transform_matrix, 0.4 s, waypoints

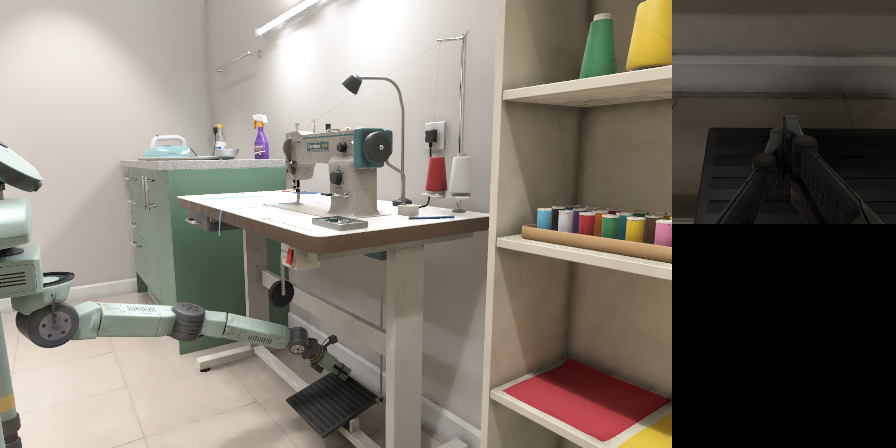R 1085 -9 158, 74 -1 -67, 0 -100 1, 0. Base. Camera 255 -1265 923, 53 83 -15, 84 -54 -1
matrix: 0.670 -0.004 0.742 1.085 0.001 -1.000 -0.006 -0.009 0.742 0.005 -0.670 0.158; gripper: 0.000
base: 0.000 0.000 0.000

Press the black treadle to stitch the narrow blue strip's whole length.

matrix: 0.669 -0.002 0.744 1.089 0.000 -1.000 -0.003 -0.008 0.744 0.002 -0.669 0.136
base: 0.001 0.000 0.000
